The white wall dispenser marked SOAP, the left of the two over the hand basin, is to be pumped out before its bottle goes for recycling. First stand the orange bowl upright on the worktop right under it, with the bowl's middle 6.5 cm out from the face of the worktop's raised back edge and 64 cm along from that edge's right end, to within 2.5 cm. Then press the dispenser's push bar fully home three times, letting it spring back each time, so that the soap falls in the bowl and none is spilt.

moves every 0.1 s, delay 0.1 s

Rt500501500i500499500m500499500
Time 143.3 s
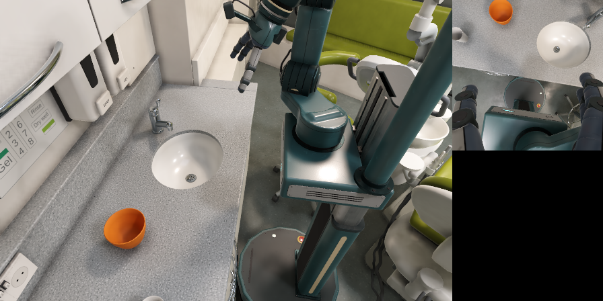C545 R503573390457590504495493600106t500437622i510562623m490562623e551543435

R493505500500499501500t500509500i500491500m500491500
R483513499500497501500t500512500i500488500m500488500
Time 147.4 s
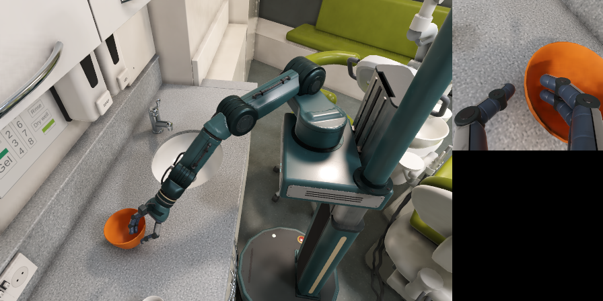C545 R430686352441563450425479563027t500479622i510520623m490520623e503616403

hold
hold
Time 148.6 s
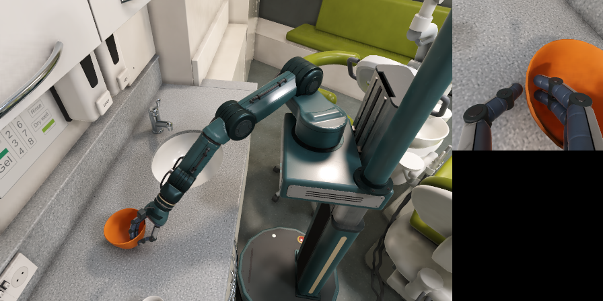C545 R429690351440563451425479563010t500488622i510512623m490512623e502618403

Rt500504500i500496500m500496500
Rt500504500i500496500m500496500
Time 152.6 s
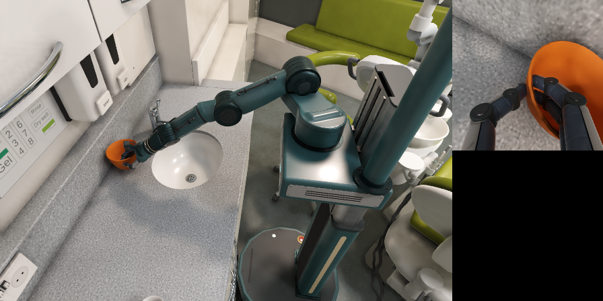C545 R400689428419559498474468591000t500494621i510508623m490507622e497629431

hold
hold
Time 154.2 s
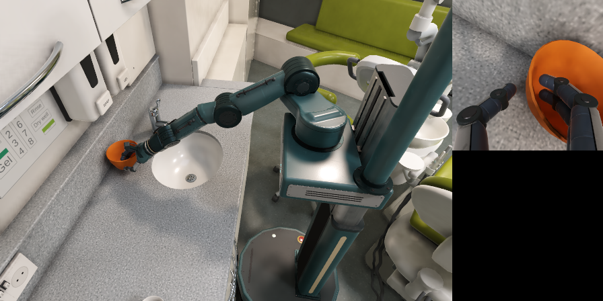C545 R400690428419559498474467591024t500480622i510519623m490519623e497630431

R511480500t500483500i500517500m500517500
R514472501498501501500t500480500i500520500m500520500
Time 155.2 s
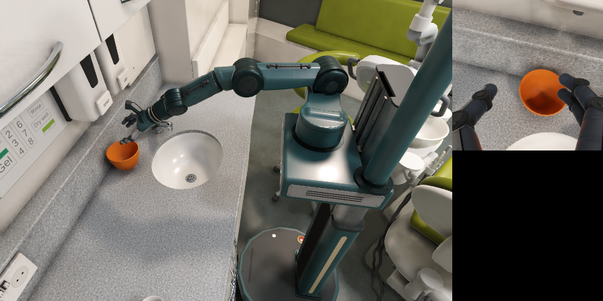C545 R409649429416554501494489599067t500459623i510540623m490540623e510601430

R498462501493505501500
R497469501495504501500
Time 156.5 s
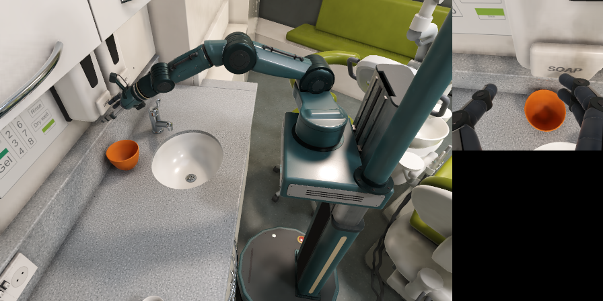C545 R400631431415553501502501600067t500459623i510540623m490540623e504583432

R486498503
R491498502
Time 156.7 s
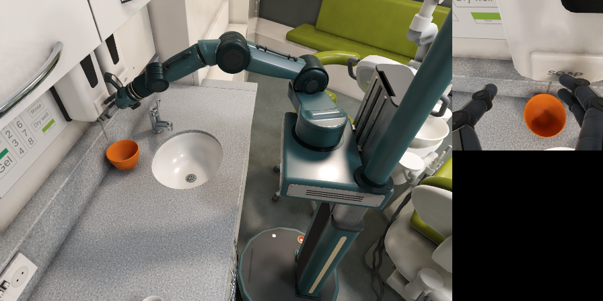C545 R397631432416554502503501600067t500459623i510539622m490540623e500583432

hold
R493499499i500504501
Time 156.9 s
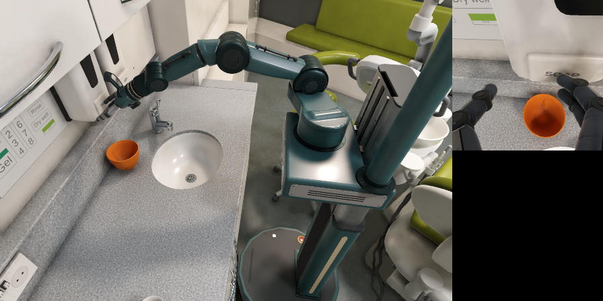C545 R397631432416554502504501600066t500459623i510537622m490540623e498583432

hold
Ri500506502
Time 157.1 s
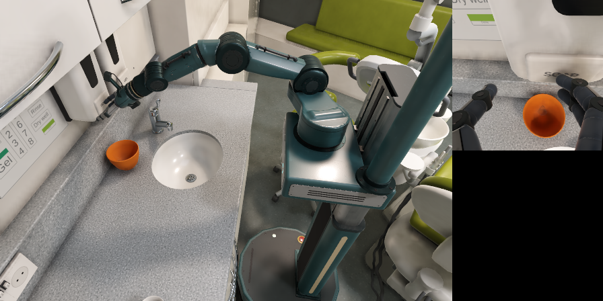C545 R397631432416554503504501600065t500459623i510536622m490540623e499583432

Ri500507502
R499499496i500508502
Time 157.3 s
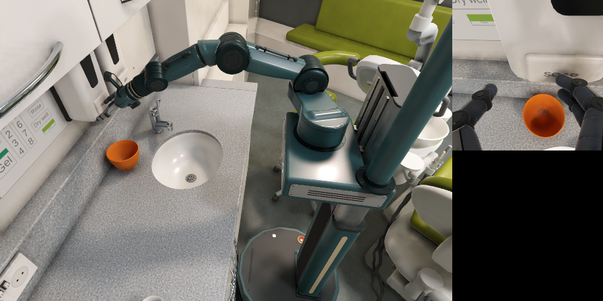C545 R397631432416554503504501600065t500459623i510536622m490540623e499584432

R507500495i500509502
R513501495501498501500i500508501
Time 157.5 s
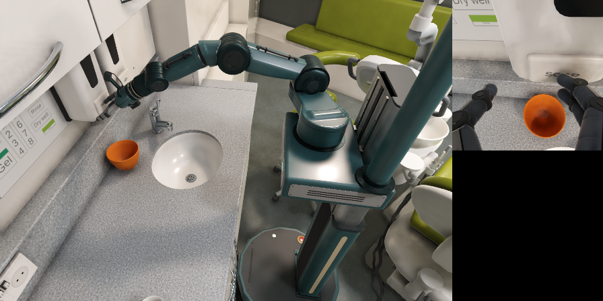C545 R397630432416553503504501600066t500459623i510538623m490540623e499584432

R516501496i500507501
R512500498i500505500
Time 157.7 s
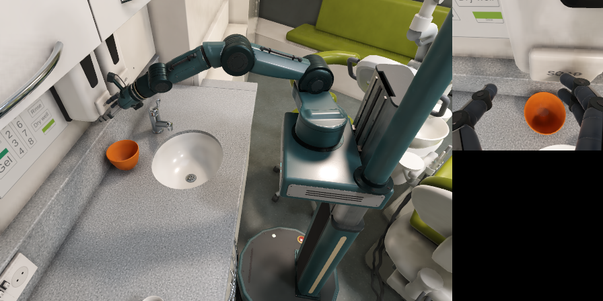C545 R400631431415553502503500600069t500459623i510543624m490540623e503585432

Ri500498499
R496500500i500496499
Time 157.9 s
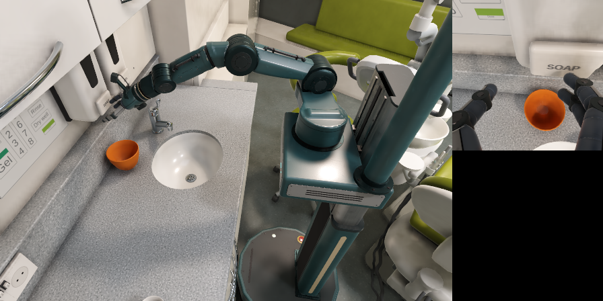C545 R402631431415553502503500600070t500459623i510545624m490540623e505584432

R487500501i500496499
R484500502
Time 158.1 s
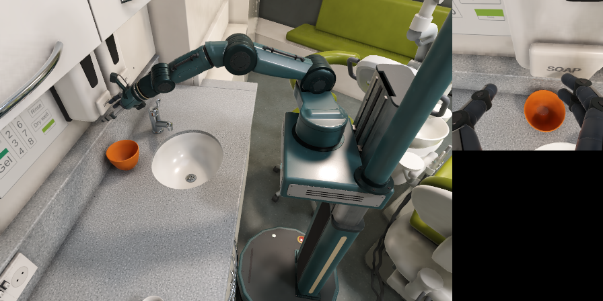C545 R401631431415553502502500600069t500459623i510543623m490540623e504584432

R485499503i500498500
R490499501
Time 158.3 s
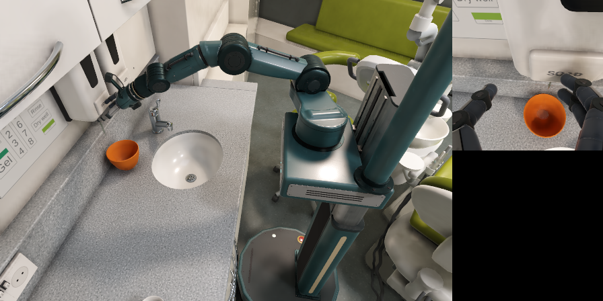C545 R397631432415553502503501600068t500459623i510541622m490540623e501584432

hold
R493499499
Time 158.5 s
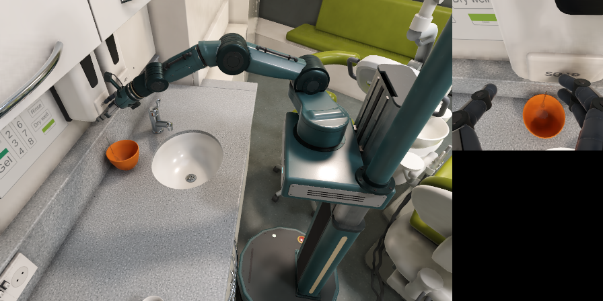C545 R397631432416553503504501600067t500459623i510539622m490540623e499584432

Ri500501502
Ri500502502
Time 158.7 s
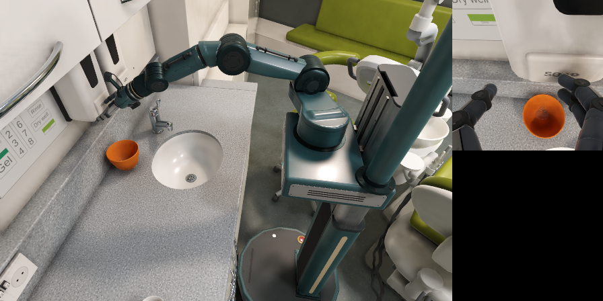C545 R397631432416554503504501600067t500459623i510538622m490540623e499584432

hold
Ri500504502
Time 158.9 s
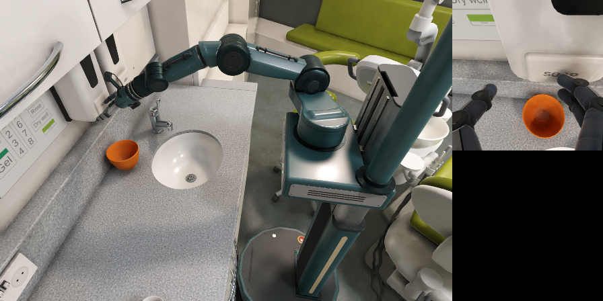C545 R397631432416553503505501600066t500459623i510538622m490540623e499585432

R497499496
R504499495i500505502
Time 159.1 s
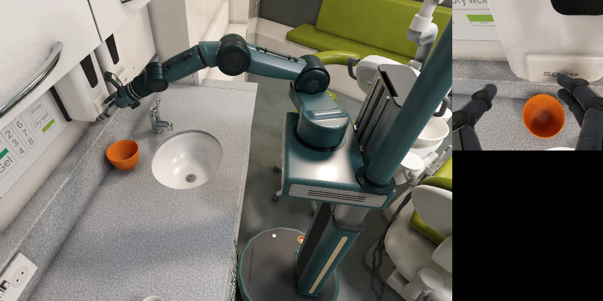C545 R397631432416553503505501600066t500459623i510538622m490540623e499585432

R511500495i500505502
R516500496
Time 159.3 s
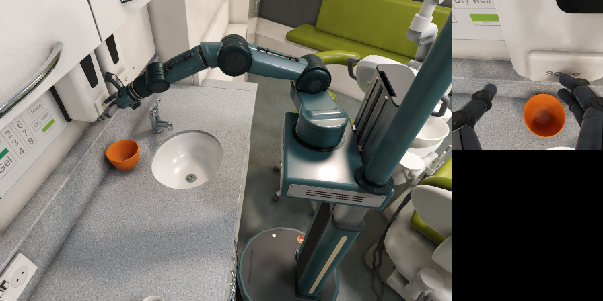C545 R398631431415553503504501600068t500458623i510540624m490540623e501585432

R513500497
R507500497i500500499
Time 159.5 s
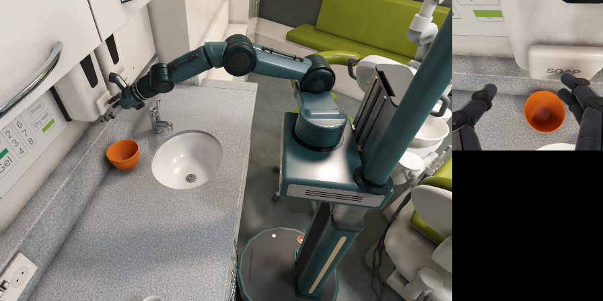C545 R401631431415553502503500600069t500459623i510543625m490540623e504585432

R499500499i500498499
R490499502i500498499
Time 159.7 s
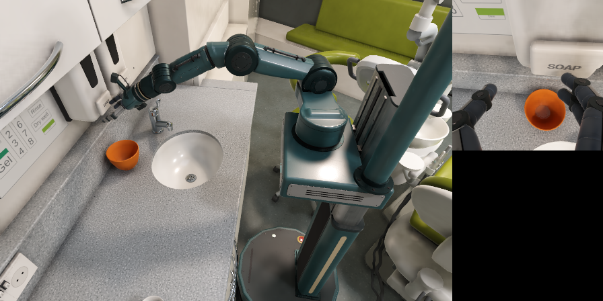C545 R402631430415553502502500600068t500459623i510542624m490540623e505584432

R485499502
R485500502i500499499
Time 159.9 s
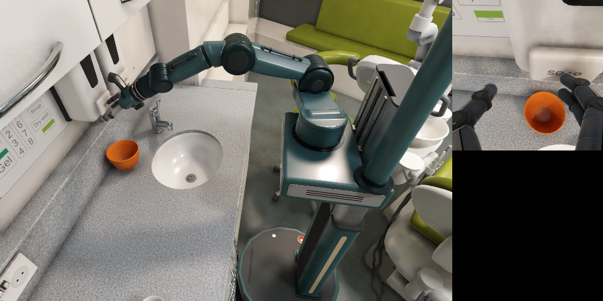C545 R399631431415553502502501600068t500459623i510541624m490540623e503584432

R488499502
hold
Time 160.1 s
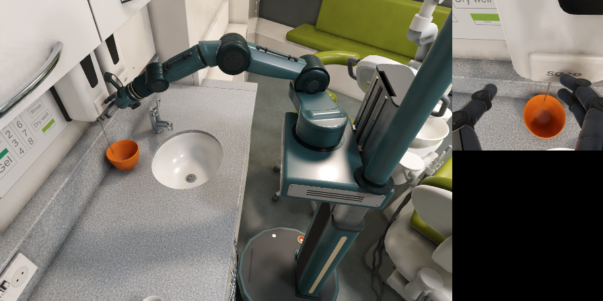C545 R397631432415553502503501600068t500459623i510541623m490540623e500584432

hold
Ri500502502
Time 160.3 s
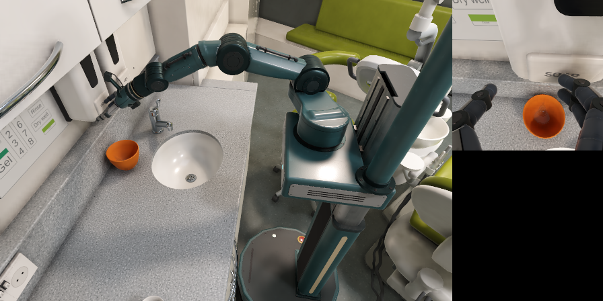C545 R397631432416553503504501600067t500459623i510539622m490540623e499584432

hold
Ri500503502
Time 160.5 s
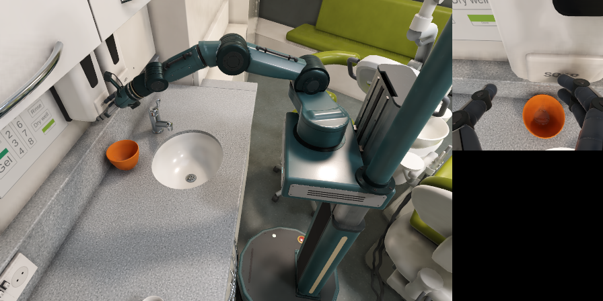C545 R397631432416553503504501600066t500459623i510538622m490540623e499584432

Ri500504502e493490499
hold
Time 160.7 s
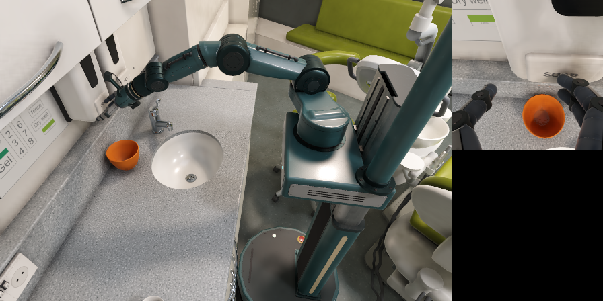C545 R397631432416553503504501600066t500459623i510538622m490540623e499585432

Ri500505502e494487499
R493500498i500505502
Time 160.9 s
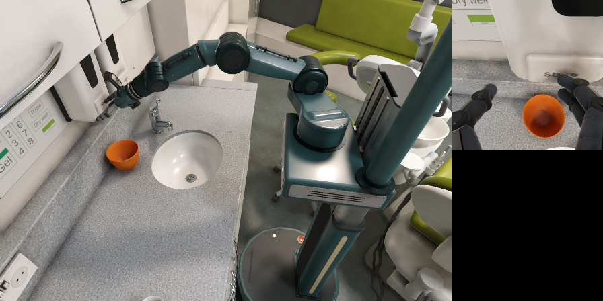C545 R397631432416553503505501600066t500459623i510538622m490540623e499583432

Ri500506502
Ri500506502e494491500
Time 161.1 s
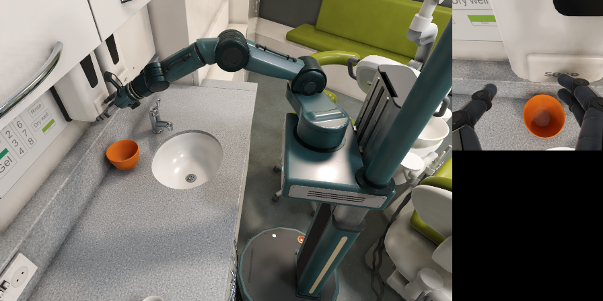C545 R397631432415553503505501600067t500459623i510539623m490540623e498582432

hold
Rt500498499i500509501m500502500
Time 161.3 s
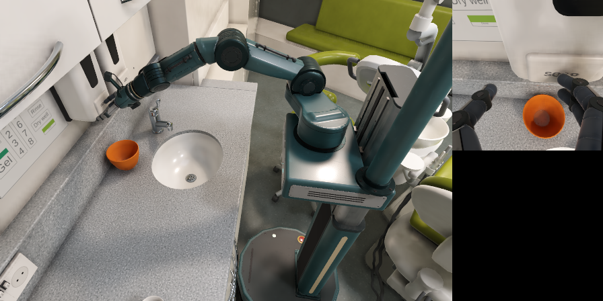C545 R397631432415553504505501600067t500459623i510539623m490540623e498581432

R499500498t500490500i500518500m500511500
R508500497t500481500i500525499m500515501
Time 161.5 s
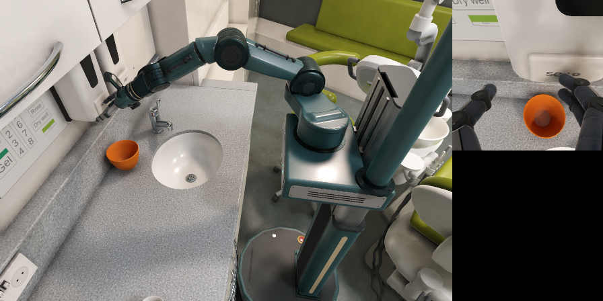C545 R397631431415553503505501600070t500457622i510541623m490541623e497580431

R519500498t500481500i500532494m500519500e520494502
R529498498i500525492
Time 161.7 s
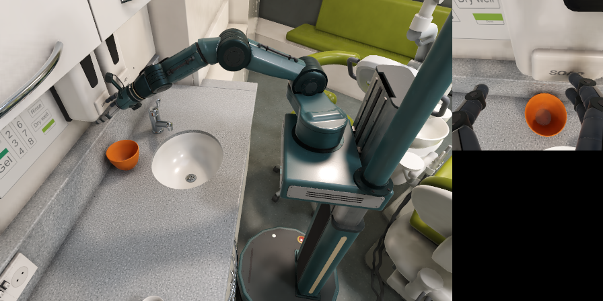C545 R399631430415553503504501600096t500445623i510557624m490553624e500581431

R536495495i500509496
R541492493i500493503
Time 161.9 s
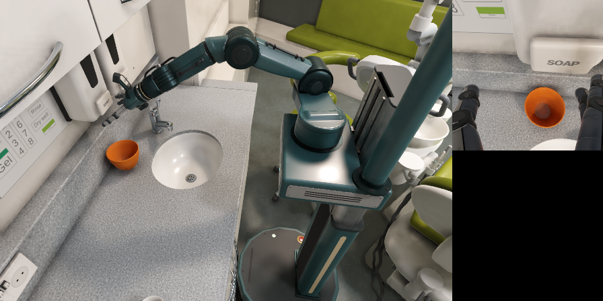C545 R404631430415553502503500600106t500438622i510572619m490561623e506579431

R539490493i500491504
R533491493i500494502
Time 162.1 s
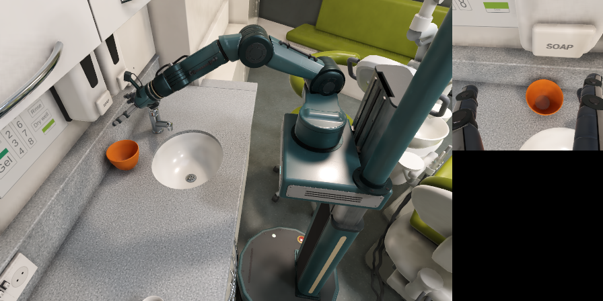C545 R413629429415552502503500600106t500437622i510569621m490563623e515578431

R526492494i500499499
R520493496i500502498
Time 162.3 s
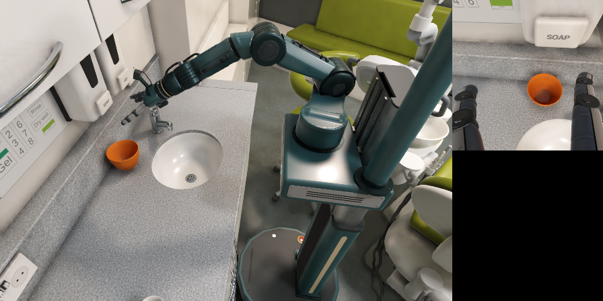C545 R422626427415552502502500600106t500436622i510560625m490563623e522576429

R512495498i500503497
hold
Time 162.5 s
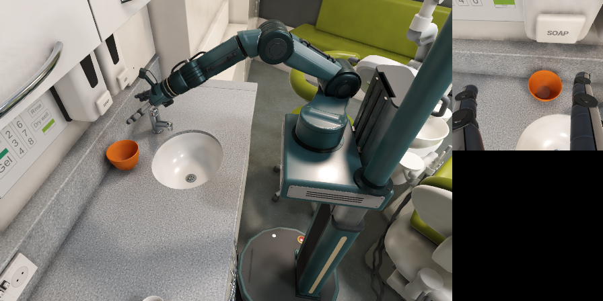C545 R425625427415552502502500600106t500436622i510559626m490563623e526574428

hold
hold
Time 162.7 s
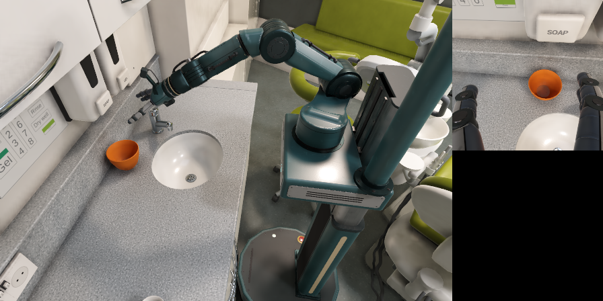C545 R426624426415553502502500600106t500437622i510561624m490563623e527573428

hold
Ri500501500
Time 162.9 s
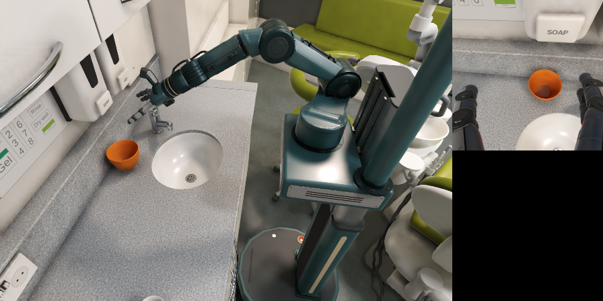C545 R426625427415553502502500600106t500437622i510562623m490563623e527573428

hold
hold
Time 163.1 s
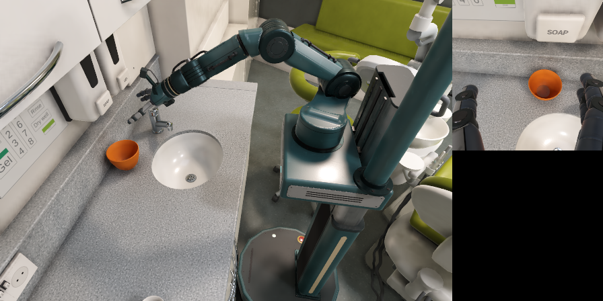C545 R426625427415553502502500600106t500437622i510563623m490563623e527573428

hold
hold
